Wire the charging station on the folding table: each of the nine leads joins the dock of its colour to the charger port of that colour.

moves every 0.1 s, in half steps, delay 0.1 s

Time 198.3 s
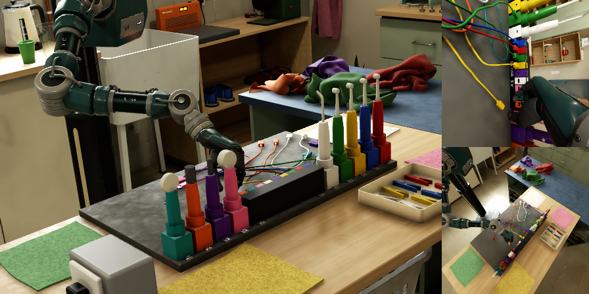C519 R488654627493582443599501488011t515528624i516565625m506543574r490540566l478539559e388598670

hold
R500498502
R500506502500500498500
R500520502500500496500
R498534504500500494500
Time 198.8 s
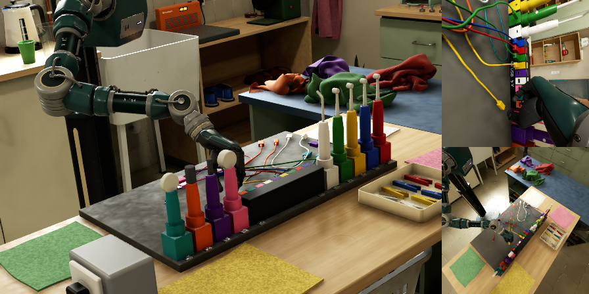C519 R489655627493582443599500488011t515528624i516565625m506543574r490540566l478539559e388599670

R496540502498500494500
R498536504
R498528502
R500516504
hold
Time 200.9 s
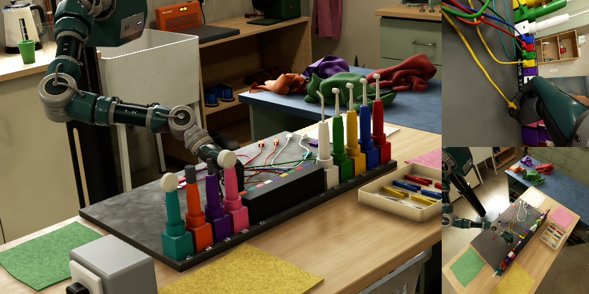C519 R488663627495582443599496486001t515535624i516557625m506544572r490540564l478539558e388604674

Rt501508498i501492497m500500497r500500497
Rm500500497r500500497l500500498
Rm500500497r500500497l500500498
Rm500500497l500500498
Rm500500497r500501497l500501498
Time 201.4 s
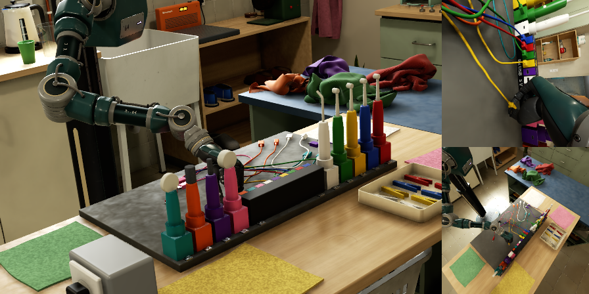C519 R488663627495582443599496486002t514534624i516557625m506544568r490540560l479540554e388604674

R500484502
R500462502m500500497l500501498
R484442495500496500500r500501499
R457436484500490502500
R425448469500482502500t502510497i502491497m500501499r499501499l500501499
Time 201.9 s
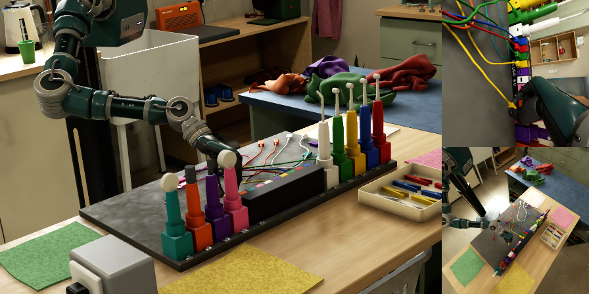C519 R487656627496582443599496488002t515534624i516557625m507544564r490541557l478541551e386601672

R406472458500476502500t501510497r499501499
R394492451502472504500t502513496i502488496
R390500451502470504500t502515495i502486495
R406498458500476502500t502517494i502484493r500501500
R435498473500484500500t502518493i503481492
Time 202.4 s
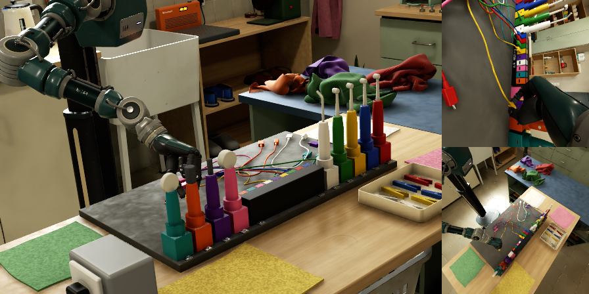C519 R463651615506582443600499509001t515535624i517558625m507545563r490542556l478542551e369577665

R461498486500490500500t502516494i503484493
R472498491500494502500t501509497i502491497m500500499
R472500493500494502500t501508498i500492497
R470498493500494502500
R470498493500494500500
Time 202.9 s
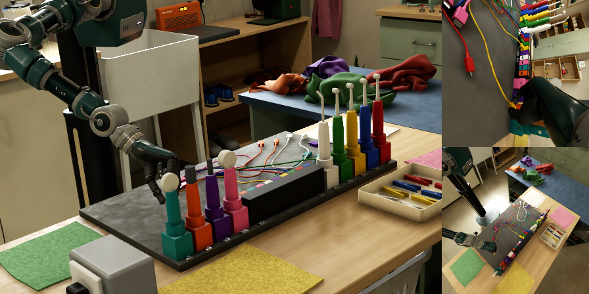C519 R454650610510582444598499517002t515535624i517558625m507545562r490543556l478542551e365566665

R470498493500492500500
R472500495500492500500
R476498493500492502500
R486496495
R496496500500498500500
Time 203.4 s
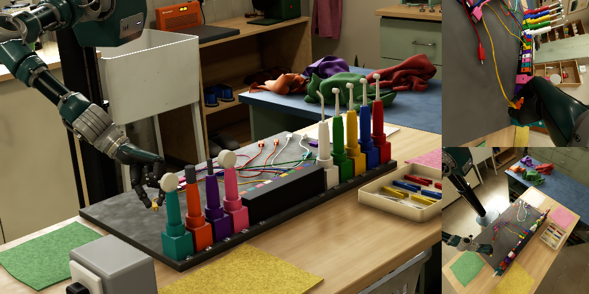C519 R447650607513582444597500523002t515534624i516558625m507545562r490543556l478542551e363562665

hold
hold
hold
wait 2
R504498504
hold
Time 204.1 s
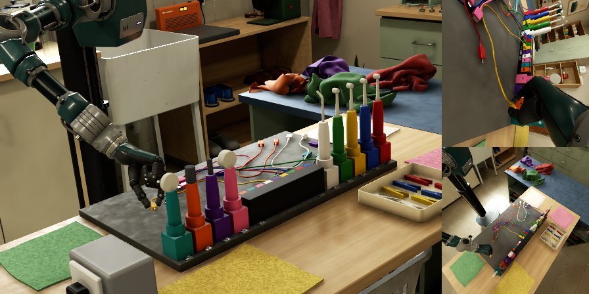C519 R447650607513582444597500523002t515534624i516558625m507545562r490543556l478542551e363562665

hold
hold
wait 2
Re498512502
R500498502
Re492520506
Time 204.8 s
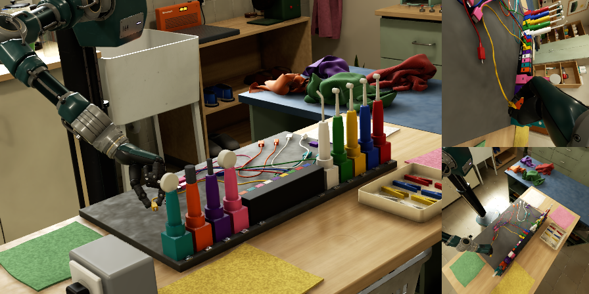C519 R447650607513582444597500524002t515534624i516558625m507545562r490543556l478542551e363562665

hold
Re490528508
Re488536509
R498498502e485540511
Re485544513
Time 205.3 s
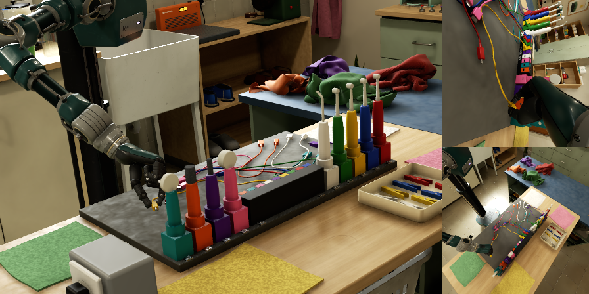C519 R447650607513582445597500524002t515534624i516558625m507545562r490543556l478542551e361566666

Re481552519
Re481564523
R498498504498500500500e483562523
R498496504e491542516
Rt500509497
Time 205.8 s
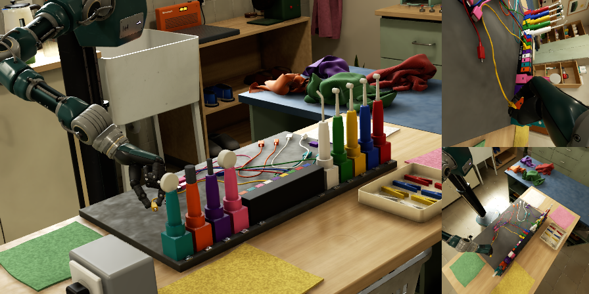C519 R447650607513582445597500524002t515534624i516558625m507545562r490543556l478542551e357577670

hold
hold
hold
hold
R521496513504498500500
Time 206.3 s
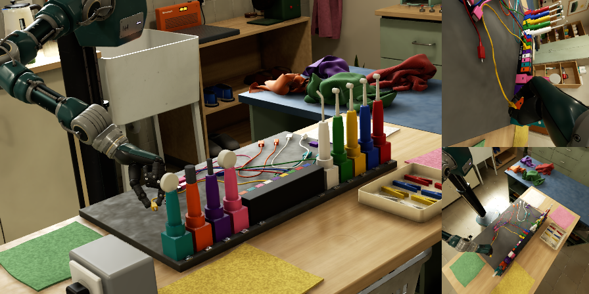C519 R447650607513582444597500524002t515535624i516558625m507545562r490543556l478542551e356579671

R543494526508496502500
R570492537510494502500
R584492546512492503500
R596492552516490505500
R600490554516488505500
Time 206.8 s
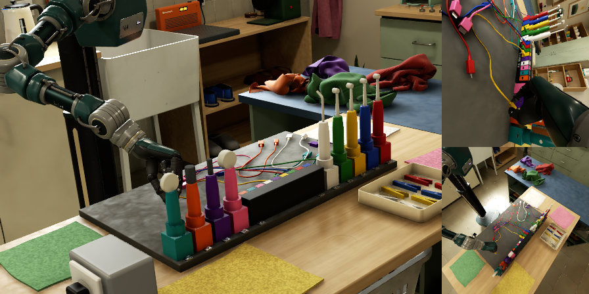C519 R459650613514586450596500527002t514535624i516558625m507545562r490543556l478542551e363583669

R602490553516488505500
R602490553516488505500
R602490555516488507500
R600490554516490507500
R598492556512490505500
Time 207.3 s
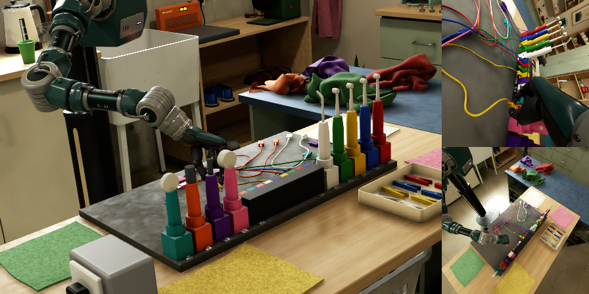C519 R485648626514593465593500537002t514535624i516558625m507545562r490543556l478542551e385596669

R595494560510490502500
R593496568504488500500
R591496572500488500500
R585498576494488498500
R581500580490490494500
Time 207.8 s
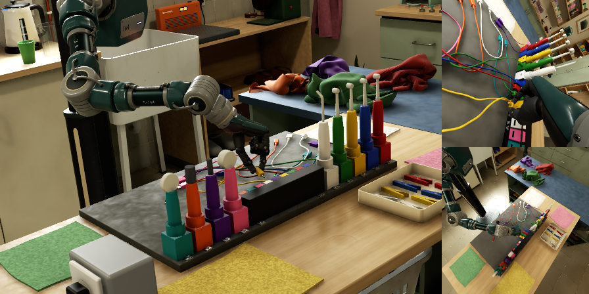C519 R509648641514595473589500546002t514535624i516558625m507545562r490543556l478542551e407601673

R578502586486490491500
R578502588484490489500
R578502588484488489500
R576504587484488489500
R576504585484488489500
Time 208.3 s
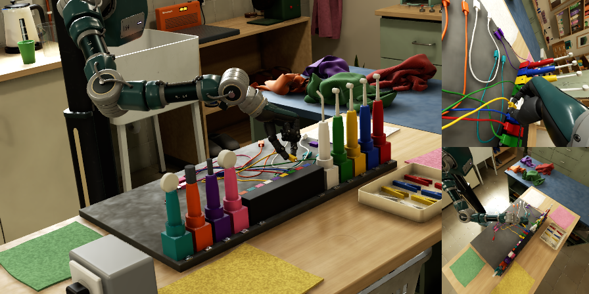C519 R530649661523591464584500554002t514535624i516558625m507545562r490543556l478542551e420605680

R574506585484490489500
R569510579486490489500t502509497
R561512569488490489500
R540522548
R521528529496496496500
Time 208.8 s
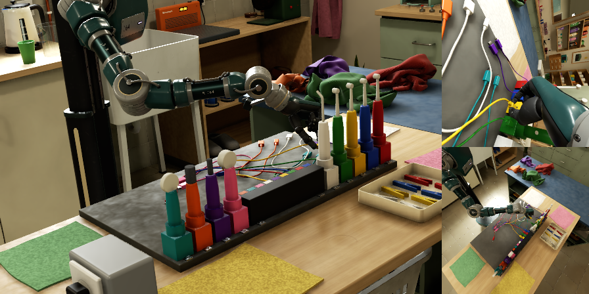C519 R549651680534583456579500562002t514535624i516558625m507545562r490543556l478542551e433609690

R505522512
hold
hold
hold
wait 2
R498498502
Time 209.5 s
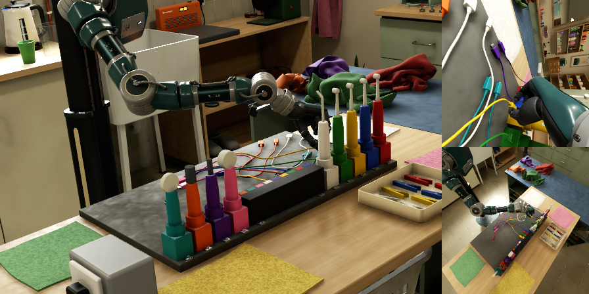C519 R552655684536582456578500563002t514535624i516558625m507545562r490543556l478542551e436610693

R496498500
hold
hold
hold
Rt503509497
hold
